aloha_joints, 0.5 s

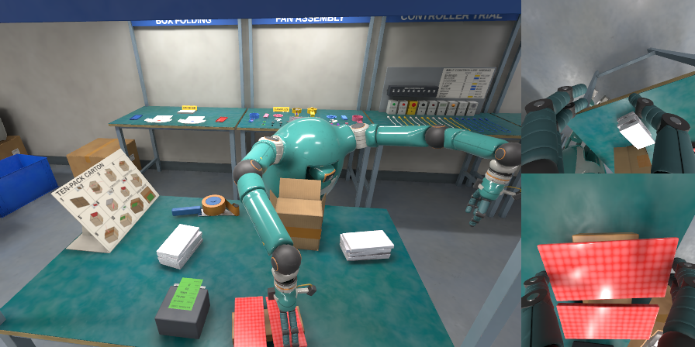R joints 120 66 -119 56 125 -67 18, 634 -416 32, 0 1 -100, 97 -23 0, 126, tips 0 -88 138, 12 89 138, -12 89 138. L joints 122 59 -79 53 104 -102 148, 635 285 202, -9 -5 -99, 58 -82 -1, 59, tips 0 39 146, 12 -38 147, -12 -38 147. Torso joints 372. Base. Camera 1074 -651 765, -83 32 -46, 36 93 -1
[2.125, 1.033, -1.376, 0.923, 1.810, -1.785, 2.575, 0.47, 0.000, 0.039, 0.146, 0.012, -0.038, 0.147, -0.012, -0.038, 0.147, 2.094, 1.148, -2.084, 0.970, 2.175, -1.175, 0.320, 1.00, 0.000, -0.088, 0.138, 0.012, 0.089, 0.138, -0.012, 0.089, 0.138, 0.372, 0.000, 0.000, 0.000]

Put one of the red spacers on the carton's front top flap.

[2.125, 1.034, -1.376, 0.926, 1.810, -1.785, 2.576, 0.47, 0.000, 0.038, 0.146, 0.012, -0.038, 0.146, -0.012, -0.037, 0.147, 2.140, 1.171, -2.074, 0.985, 2.158, -1.224, 0.331, 1.00, 0.000, -0.078, 0.143, 0.012, 0.080, 0.142, -0.012, 0.079, 0.143, 0.372, 0.000, 0.000, 0.000]
